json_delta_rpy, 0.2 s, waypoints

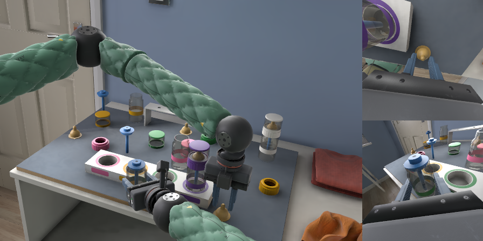R 573 -1 74, 26 94 -22, 96 -27 0, 54. L 697 -207 58, 0 0 -100, 41 -91 0, 31. Base. Camera 63 -633 675, 65 61 -45, 71 -70 6

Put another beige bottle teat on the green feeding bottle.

{"right": {"position": {"x": -0.1, "y": 0.6, "z": 0.1}, "rotation": {"roll": 0.3, "pitch": 0.1, "yaw": -0.1}, "grip": 0.46}, "left": {"position": {"x": 0.1, "y": -0.1, "z": -5.4}, "rotation": {"roll": -0.3, "pitch": -0.2, "yaw": -0.5}}, "base": {"forward": -0.2, "left": 0.0, "turn_left": 0.0}}
